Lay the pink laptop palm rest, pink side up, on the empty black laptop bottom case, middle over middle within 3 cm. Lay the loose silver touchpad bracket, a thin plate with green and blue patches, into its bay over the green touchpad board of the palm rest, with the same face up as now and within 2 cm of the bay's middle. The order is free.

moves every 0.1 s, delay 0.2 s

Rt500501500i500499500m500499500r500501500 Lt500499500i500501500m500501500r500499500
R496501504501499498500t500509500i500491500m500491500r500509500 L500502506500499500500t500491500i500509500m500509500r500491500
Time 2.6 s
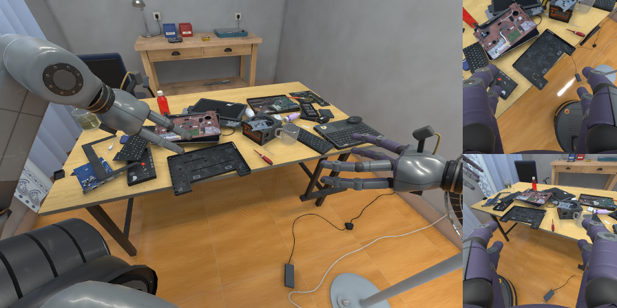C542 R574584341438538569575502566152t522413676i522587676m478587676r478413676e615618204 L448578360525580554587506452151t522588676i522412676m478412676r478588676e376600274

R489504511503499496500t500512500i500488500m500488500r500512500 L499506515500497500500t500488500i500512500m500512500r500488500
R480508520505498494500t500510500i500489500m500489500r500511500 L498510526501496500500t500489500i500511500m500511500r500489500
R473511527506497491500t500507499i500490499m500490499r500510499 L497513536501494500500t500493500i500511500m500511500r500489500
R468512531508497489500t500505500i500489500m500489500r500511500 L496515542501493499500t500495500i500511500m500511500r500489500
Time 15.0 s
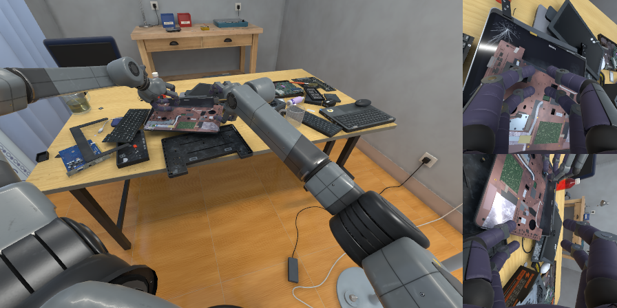C542 R487593434449549570483414548085t522447676i522552676m478552676r478448676e562580289 L427603457528573562585451519019t522520675i522482675m478481675r478519675e384535315

L479498482489492489500t500498500i500501500m500501500r500499500
L478497482489491489500t500495498i500506498m500506498r500494498
L478497483489491489500t500503501i500494502m500494502r500505502
L478497483489491490500t500502501r500504502
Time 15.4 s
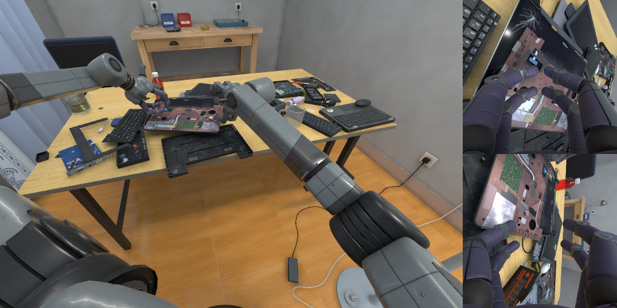C542 R487593434449549570483414548085t522447676i522552676m478552676r478448676e562580289 L418603449535577554572441537011t522517675i522487674m478486674r478514674e380538310

L479497482489492490500m500495502
L480496483489492491500
L482496485490493492500
L486497488492495494500
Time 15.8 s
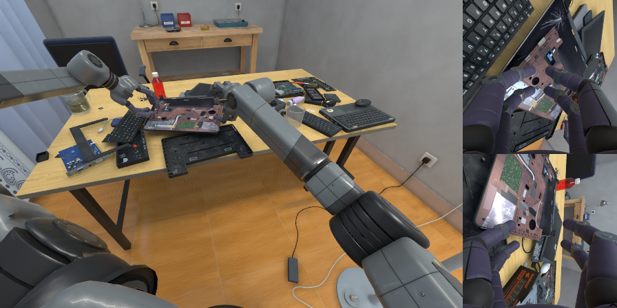C542 R487593434449549570483414548085t522447676i522552676m478552676r478448676e562580289 L409602441541579546555438556017t522518676i522482675m478482676r478518676e378535306

L491498492494496496500
L495500496
hold
hold
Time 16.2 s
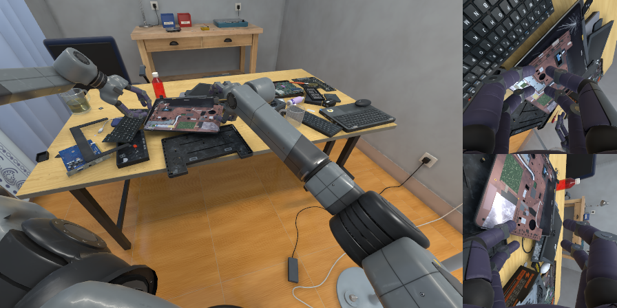C542 R487593434449549570483414548085t522447676i522552676m478552676r478448676e562580289 L404601437544580541545441567017t522519676i522482675m478481676r478518676e377533304

hold
R498508499 L502508499
R496517499 L504517499
R495522500 L505522500
R496522500 L503522500
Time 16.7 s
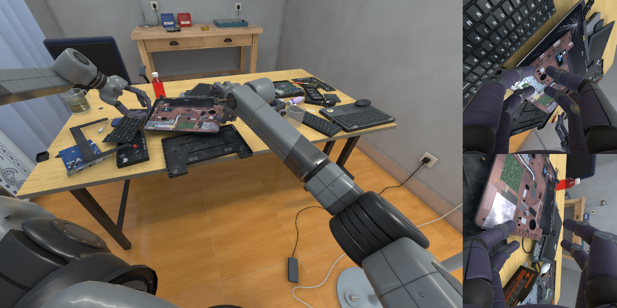C542 R487595434449549570483414548085t522447676i522552676m478552676r478448676e561581289 L404602437544580541546441567017t522519676i522482675m478481676r478518676e377534304

R498517500 L503517500
R499510500 L502510500
R500504500 L500504500500500500500
R501502500
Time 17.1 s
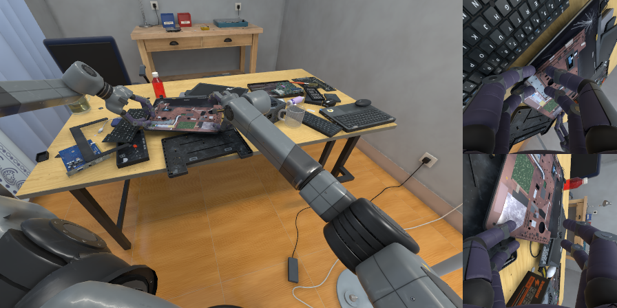C542 R485604434449550570483414548085t522447676i522552676m478552676r478448676e560584288 L405611437544580540546441567017t522519676i522482675m478481676r478518676e377537305

hold
hold
Li500499501
R500500500t500498500 L501500499
R498500500 L503500499
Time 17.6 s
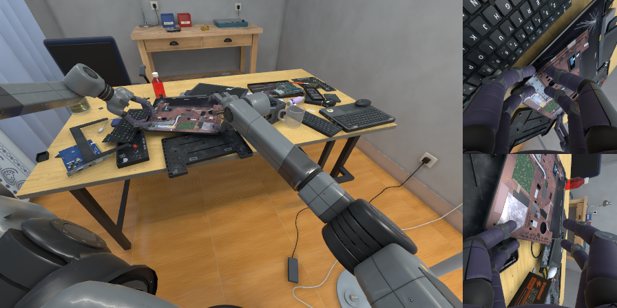C542 R485605434449549570483414548084t522449676i522552676m478552676r478448676e559585288 L405612437544580540546441567017t522519676i522482675m478482676r478518676e377538306

R495500500 L505500500i500498501
R494500500 L506500500
R494500500 L506501500
R492499500 L507501499i500499500
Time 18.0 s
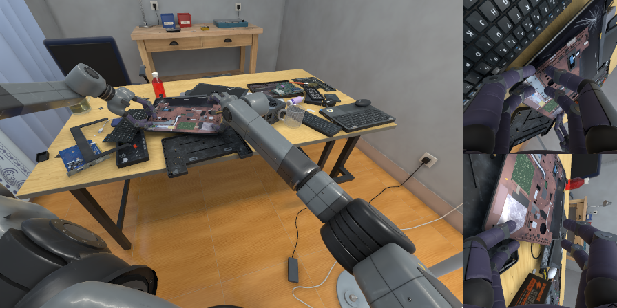C542 R484605434449550570483414548085t522448676i522552676m478552676r478448676e558585288 L406612437544580541546441567018t522519676i522482676m478482676r478518676e377538306

R490497500 L508499499
R490491499t500501500r500503501e498494502 L508493499
R492483498r500505501e505489503 L508486498i500505499
R495474496500498503500r500506501e511485504 L510477493499499498500i500508498
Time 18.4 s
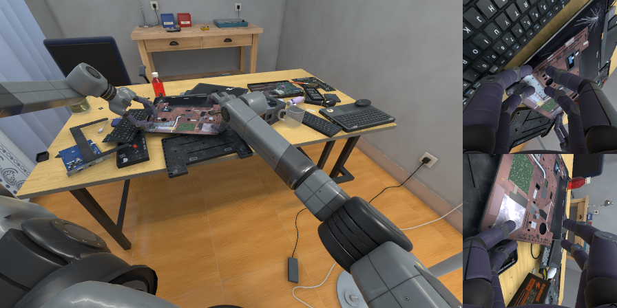C542 R483605435450551570482415549086t522447676i522552676m478552676r478443675e557584288 L407612437543580541546441567024t522519676i522476677m478482676r478518676e377537305

R500469492500496503500r500508501e515487503 L514471486499498498500i500511497
R508475484499493503500r500510501 L522476470499495498500i500513497
R515485478498491503500r500511500 L530488455498491498500i500514497
R518494476497489503500r500512500 L534497449497490497500i500515496
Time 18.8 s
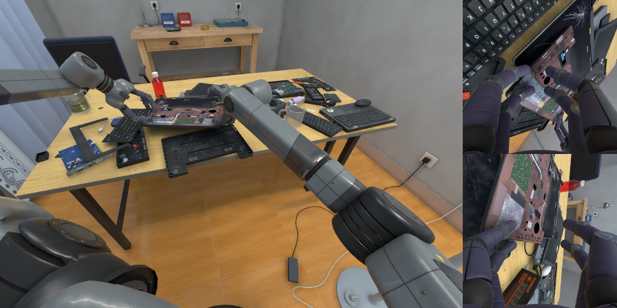C542 R486595432448552568479415549085t522448676i522552676m478552676r478442676e563578289 L410602432542581541544442569026t522519676i522473678m478482676r478518676e377530301

R516498477497489503500r500513500 L533501452497491497500i500516496
R511500481498491503500r500513500 L528502460497492497500i500517495
R505499485498493503500t500499500r500513500 L522502470498494497500i500517495e508480480
R498498491r500514500 L515500484i500516495
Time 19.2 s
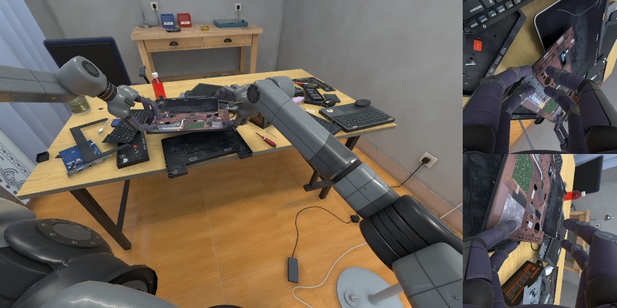C542 R496594423440554559472417549085t522448676i522552676m478552676r478444676e575580287 L421602412536582545533444576023t522519676i522477677m478482676r478518676e378513285

R493498496499498503500 L510500494i500515495
Rr500514500 L507500500i500515495
Rr500514500 Li500515495
Rt500498500r500514500 Lm500498501
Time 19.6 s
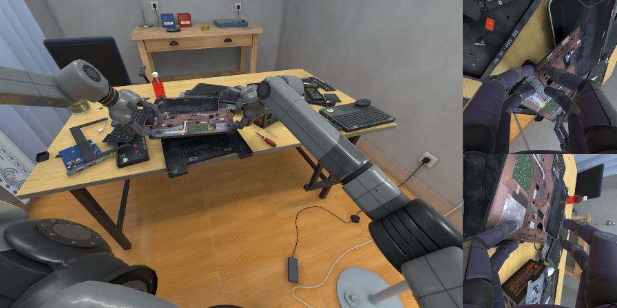C542 R499594421438556555470418548085t522448676i522552676m478552676r478445676e579581285 L424602406534582545529445578019t522519676i522480676m478483676r478518676e381506279

Rr500514500 Li500514495
R490498497r500514500 Lm500497501
Rr500514500
Rr500514500
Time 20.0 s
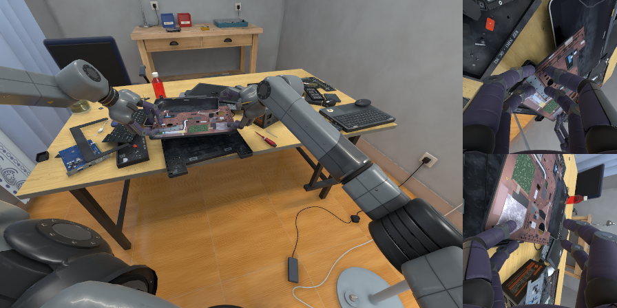C542 R499594421438556555469418548085t522448676i522552676m478552676r478447676e579580286 L424602406534582545529445578018t522519676i522482676m478482676r478518676e381506280

hold
Rt500497500
hold
R492499495500498504500 L510500495500500498500
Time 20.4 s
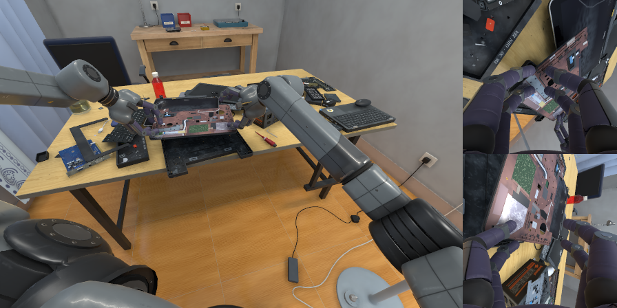C542 R499594421438556555469418548085t522448676i522552676m478552676r478448676e579580285 L424602406534582545529445578017t522519676i522482676m478482676r478518676e381506280

R496500491500496504500 L516501485500497498500i500512496m500498500
R502502486500494504500 L523502475501495498500
R506503481499492504500 L528504467501494498500
R506504480499491504500e514507492 L530505463500493498500
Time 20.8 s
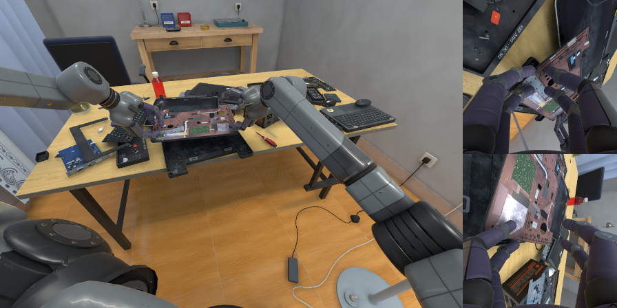C542 R501595419436556553468418547085t522448676i522552676m478552676r478448676e580581284 L426602401533583546526445579017t522519676i522482676m478481676r478518676e382504277

R506504480500491504500 L530506462500493498500i500511496
R505507480499491504500 L530509463500493498500e510486483
R504512481499491504500 L528514466500493498500e507492489
R500518484499493503500 L523519475500495498500m500500501e504496499
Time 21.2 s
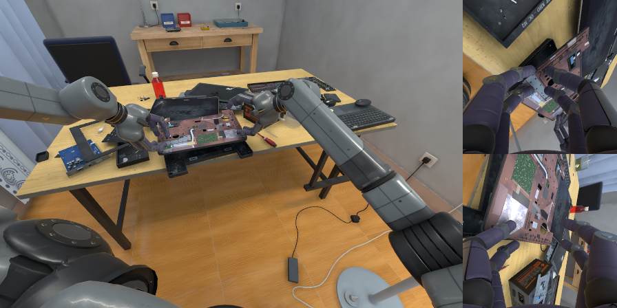C542 R508597411430555546463418543085t522448676i522552676m478552676r478448676e587584281 L436605386527582550517445582017t522519676i522482675m478480676r478518676e388495268

R495523490 L515524487500498498500e497504510
R491521495498498504500 L509521497i500511497e493508515
R489515496 L506515500e493507513
R489507496 L506508501i500510497e495505509
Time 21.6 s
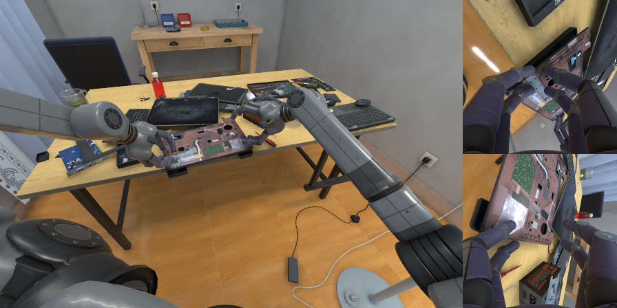C542 R512606407428556541459418541086t522447676i522552676m478552676r478448676e590588278 L441614376524582551512445583017t522519676i522482675m478481676r478518676e391492267

Lm500499500e496505505
R489502497 Lm500498500
Rt500496500
Rr500512500
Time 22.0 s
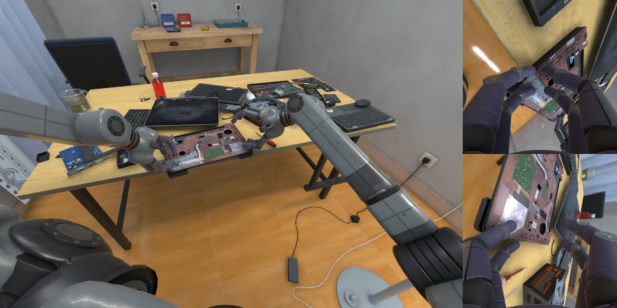C542 R512609407427556540460418541084t522449676i522552676m478552676r478448676e590590278 L441617376524583551512445583017t522519676i522483675m478483676r478518676e390493270

Rt500495500 Li500508498m500497501
Rr500511500 Lm500496501
Rt500494500 Le493508501
Li500508498m500496501e489512500
Li500507498m500495502e486514499
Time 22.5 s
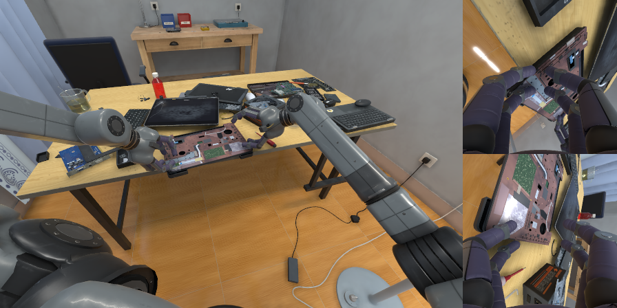C542 R512609407427556540459418541084t522449676i522552676m478552676r478449676e590589278 L441617376524583551512445583017t522519676i522483675m478483675r478518676e390493270

Rr500510500 Le485516499
Rt500494501 Li500507499e485517499
Rt500493501 Lm500495502e484519499
Li500507499e483521498
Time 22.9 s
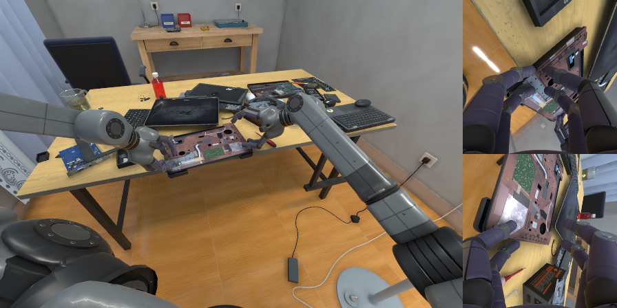C542 R512609407427556540459418541084t522449676i522552676m478552676r478449676e590590278 L441617376524583551512445583017t522519676i522482675m478482675r478518676e386497269

Rt500493500 Le483523498
Le483525497
Li500507498e482527497
Rt500493500 Lm500495502e482529497
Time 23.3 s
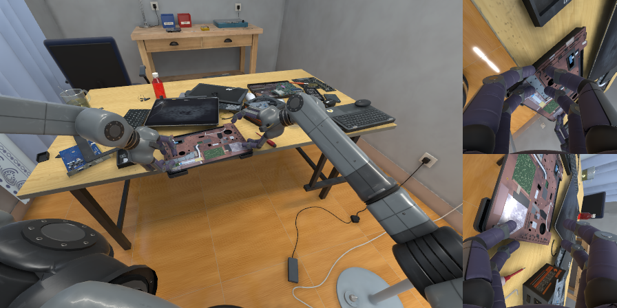C542 R512609407427556540459418541085t522448676i522552676m478552676r478448676e590589278 L441617376524583551512445583017t522519676i522482676m478482676r478518676e380504266

Rr500510499 Li500506499m500494502e483530497
Rt500493500 Le485530497
Le486530497
Le490523499
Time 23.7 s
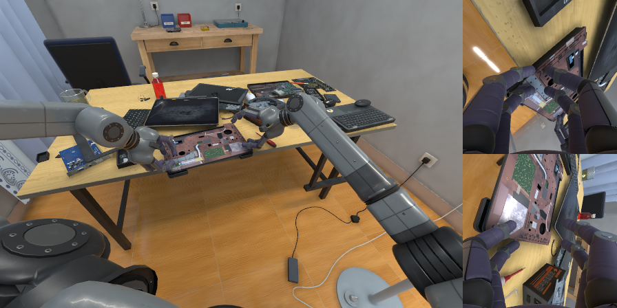C542 R512609407427556540459418541085t522448676i522552676m478552676r478448676e590589278 L441617376524583551512445583017t522519676i522482676m478482676r478518676e373515264

Rr500510500
Rt500492500
Li500506498
hold
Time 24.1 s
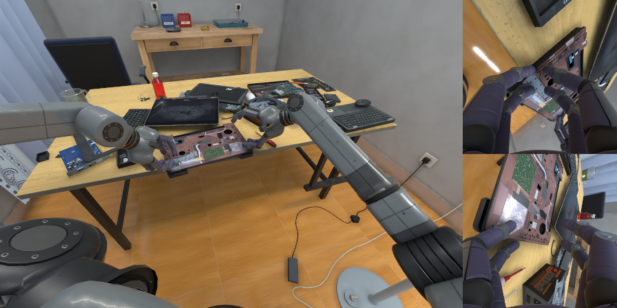C542 R512608407427556540460418541085t522448676i522552676m478552676r478448676e590589278 L441616376524583551512445583018t522519676i522482676m478482676r478518676e370523262

Lt500501500i500505498m500493501r500501500
R493502498 L504501502t500509500i500495499m500484501r500510500
R497501500 L500500501t500517500i500484499m500473500r500518500
R502500502 L495499500t500523500i500474499m500462499r500524500
R507498503t500493501 L491498499t500521500i500469499m500458498r500522500
R509490503r500496500 L488492504i500482501m500459498
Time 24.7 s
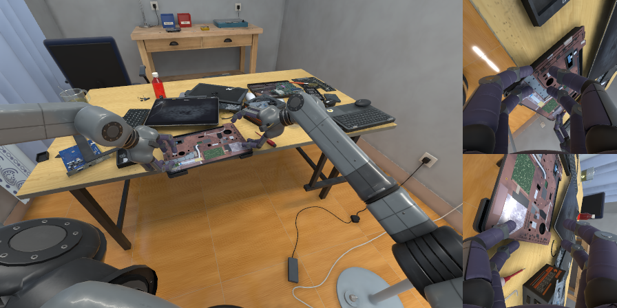C542 R511608407426555539460418541086t522447676i522552676m478552676r478449676e590589278 L441616377525582551512445583033t522528676i522475675m478475675r478527676e370523261

R507478503t500497500r500492500 L487485511i500494501m500463498
R510468498t500503500r500492500 L489479521500501501500i500502501m500472498
R518464489t500506500 L494473530501503502500m500485499
R529465481 L505476529502507504500m500513503
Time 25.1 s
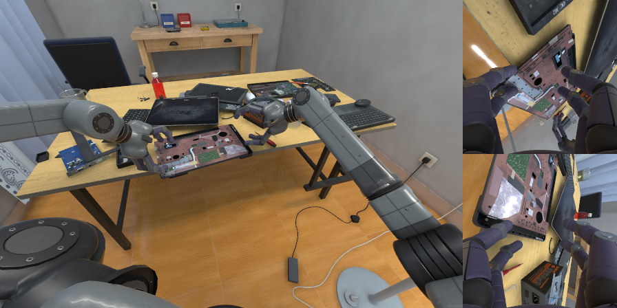C542 R514603408425554539462417541092t522441676i522552676m478552676r478452676e590587279 L437611379526582551511445583080t522548676i522449675m478440673r478548676e369524258

R536469476t500503499e530495483 L517487523503513507500m500523504e497512530
R538471473e531496480 L524496519503516508500m500522503
R538472473t500501500e529495480 L526498517503516508500
R538472473 L526498516503516507500
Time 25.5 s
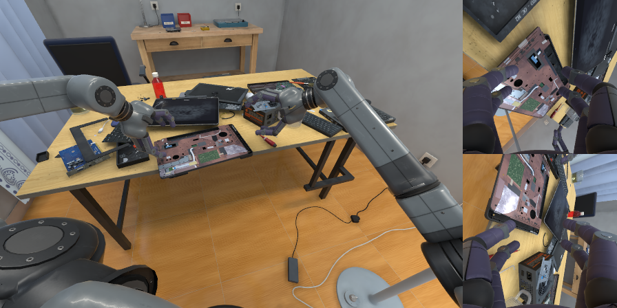C542 R526588401426554540462417541086t522447676i522552676m478552676r478448676e600585274 L439602390527583550524445580078t522549676i522451676m478439675r478549676e368528268

R539472472 L526498516503516507500
R537474473 L526497517503516507500
R534475476 L526497517503516507500
R528479480 L526498517503517507500
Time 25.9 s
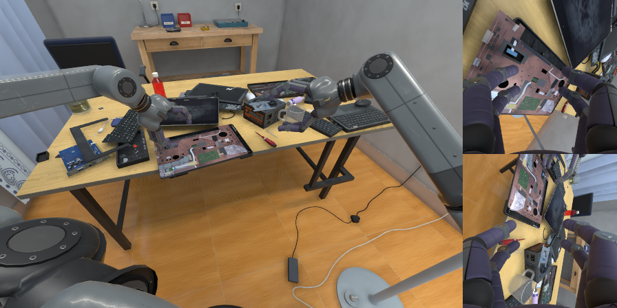C542 R543576389426554540462417541085t522448676i522552676m478552676r478448676e612583264 L451602397529584546549446568078t522549676i522451676m478451676r478549676e368534283

R521485485 L526498517504517507500
R512492492500499500500 L526498517504516506500
R505497497 L526497516503516506500
L525497516504517506500
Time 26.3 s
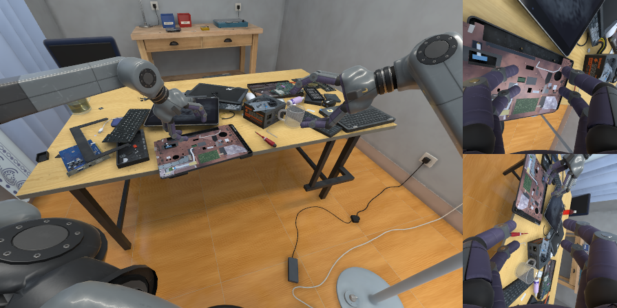C542 R555567380426554540462417541085t522448676i522552676m478552676r478448676e619581258 L462601405531585542570450550078t522549676i522451676m478451676r478549676e372543298

L525497517504517506500
L526496517504517506500
L526497516504517505500
L526497516504516505500
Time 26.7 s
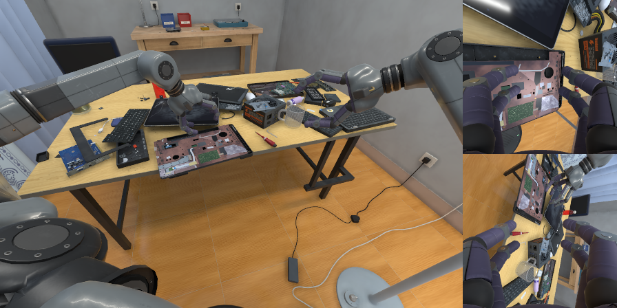C542 R556566379425554539462417541085t522448676i522552676m478552676r478448676e619581258 L473599412534586537585455528078t522549676i522451676m478451676r478549676e378554311

L526496516505516505500
L526496516505517505500
L525497517504517505500
L525497517504517504500e527507522
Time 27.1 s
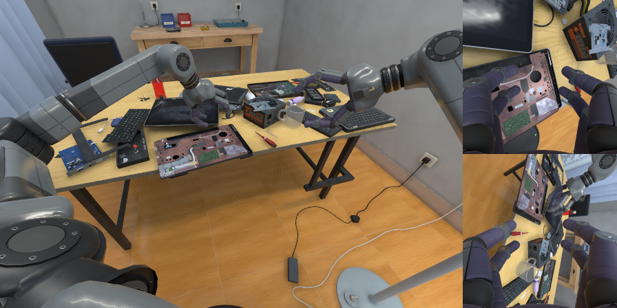C542 R556567379425554539462417541085t522448676i522552676m478552676r478448676e619581258 L485598419536587533592461502078t522549676i522451676m478451676r478549676e389564324

L526497516505517504500e527505520
L525495516506517504500
L525496516505517504500
L525497516505516504500
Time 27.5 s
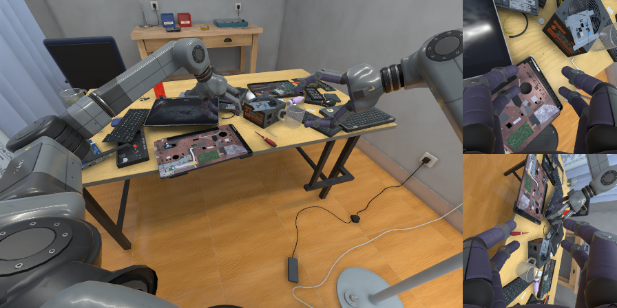C542 R556567379425554539462417541085t522448676i522552676m478552676r478448676e619581257 L496597426538588528591468475078t522549676i522451676m478451676r478549676e401568334

L526497516505517503500
L525496516505517503500
L525495516506517503500
L525496516506517503500
